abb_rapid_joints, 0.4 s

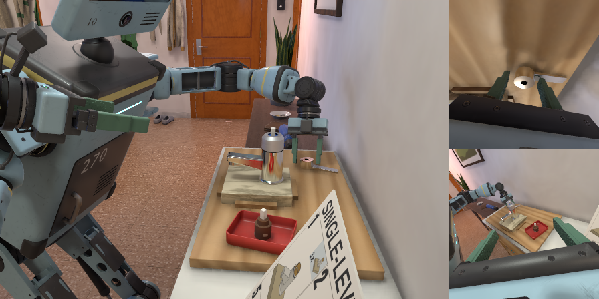R joints 58 48 37 144 -69 89 11, 329 -263 325, 56 78 -29, 81 -58 1, 110. L joints 114 57 -87 85 106 -76 -69, 568 313 49, 5 -38 -92, 99 -7 8, 56. Torso joints 389. Base. Camera 621 -723 470, -26 90 -36, 96 28 -1
T_ROB_R: MoveAbsJ [57.7,48.0,37.3,143.6,-69.1,89.3,11.1], vmax, fine, tool0;
T_ROB_R: g_MoveTo 110.0;
T_ROB_L: MoveAbsJ [113.8,56.6,-86.8,85.3,106.5,-76.5,-68.7], vmax, fine, tool0;
T_ROB_L: g_MoveTo 56.2;
Set_torso [389.3];
Set_base [0.0,0.0,0.0];

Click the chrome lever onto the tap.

T_ROB_L: MoveAbsJ [113.9,56.3,-86.8,85.0,106.4,-77.0,-68.5], vmax, fine, tool0;
T_ROB_L: g_MoveTo 0.3;
Set_base [0.0,-0.1,0.0];
